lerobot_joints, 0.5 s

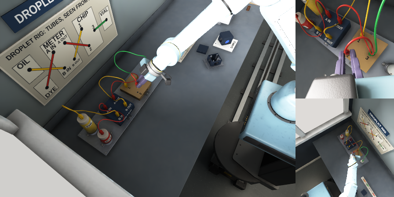R joints 3 44 35 98 7 4 -37, 647 293 948, 45 55 -70, 71 -69 -9, 12. Torso joints 495. Camera 351 620 1545, 32 -41 -85, -84 -54 -6
{"j1.pos": 2.6, "j2.pos": 44.3, "j3.pos": 35.1, "j4.pos": 98.2, "j5.pos": 7.0, "j6.pos": 4.3, "j7.pos": -37.3, "grip.pos": 17, "t1.pos": 495.3}

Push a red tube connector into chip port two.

{"j1.pos": -0.8, "j2.pos": 45.9, "j3.pos": 31.5, "j4.pos": 101.0, "j5.pos": 9.0, "j6.pos": -7.4, "j7.pos": -34.7, "grip.pos": 0, "t1.pos": 495.4}
